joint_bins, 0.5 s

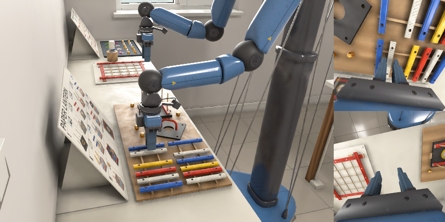R joints 19 7 104 0 -111 -19, 451 -343 169, 1 0 -100, 0 100 0, 45. L joints 2 19 67 0 -86 -2, 549 230 56, 0 1 -100, 1 100 1, 19. Torso joints 805. Base. Camera 721 1027 611, -24 -85 -47, -97 25 3

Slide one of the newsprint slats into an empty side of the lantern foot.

128 128 128 128 128 128 122 129 130 110 130 144 129 60 128 128 128 128
